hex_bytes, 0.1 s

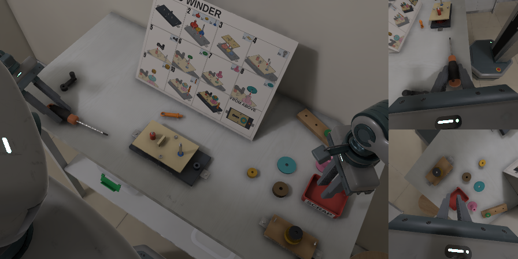R 318 721 301, 0 100 0, -9 0 100, 20. L -364 831 570, 64 71 -30, -42 0 -91, 33. Base. Camera 850, 2 85 53, 100 -3 0

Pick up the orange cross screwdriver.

800800800800800800D8687480279A7EB7E6814D2C800800800
